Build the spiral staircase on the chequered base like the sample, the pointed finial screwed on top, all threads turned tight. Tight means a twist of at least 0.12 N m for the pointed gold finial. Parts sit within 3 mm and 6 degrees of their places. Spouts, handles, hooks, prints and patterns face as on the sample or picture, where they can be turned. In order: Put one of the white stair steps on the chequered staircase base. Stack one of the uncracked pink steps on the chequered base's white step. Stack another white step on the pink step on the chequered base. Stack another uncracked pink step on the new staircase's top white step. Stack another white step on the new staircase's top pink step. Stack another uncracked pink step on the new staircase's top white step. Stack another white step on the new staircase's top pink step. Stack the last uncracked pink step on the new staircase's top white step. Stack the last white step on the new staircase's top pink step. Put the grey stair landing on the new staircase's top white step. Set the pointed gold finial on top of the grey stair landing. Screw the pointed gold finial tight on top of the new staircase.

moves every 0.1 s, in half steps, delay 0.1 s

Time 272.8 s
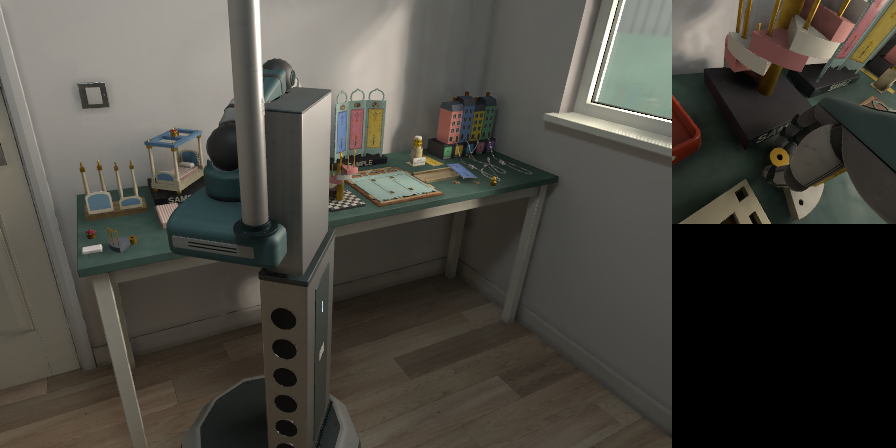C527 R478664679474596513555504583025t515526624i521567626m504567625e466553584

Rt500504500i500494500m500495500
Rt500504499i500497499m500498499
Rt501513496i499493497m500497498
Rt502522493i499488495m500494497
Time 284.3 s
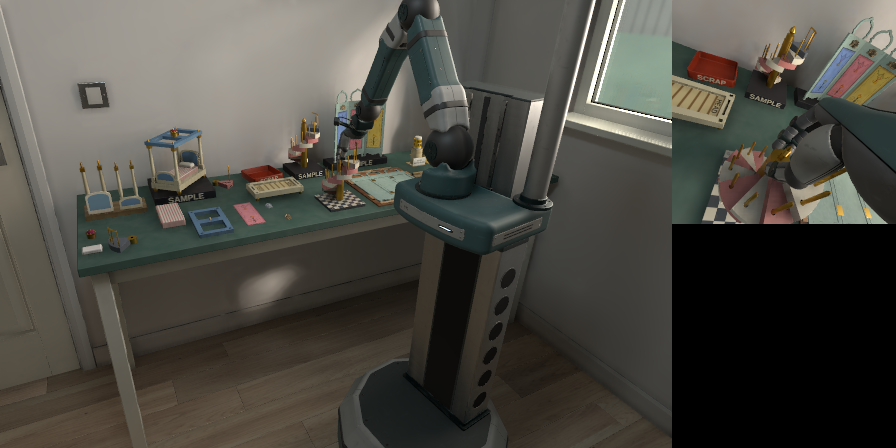C527 R513629633475597496488501599017t516530624i522561625m504563625e557509559

Rt501511497i499493498m500495498
Rt499500500i500499500m500499500
Rt500498500i500502500m500502500
Rt500496500i500504500m500504500
Rt500491500i500512500m500510500
Rt500491500i500512500m500510500
Rt500495500i500508500m500506500
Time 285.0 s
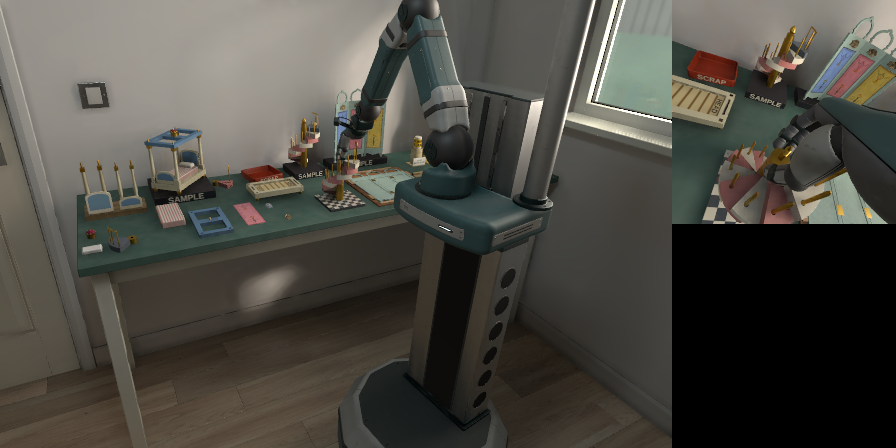C527 R513629633475597496488501599026t515526624i522566626m504568625e557509559

Ri499502500m500501500
hold
hold
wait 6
R500480500
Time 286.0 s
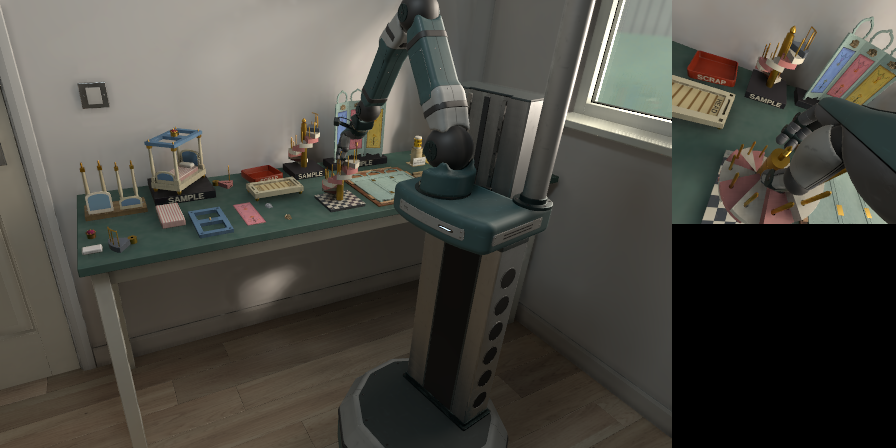C527 R513629633475597496488501599038t515520624i521573626m504573625e557509559

R500458500
R500436500
R499426498500498500500t500496500i500504500m500504500
R492424493500492496500
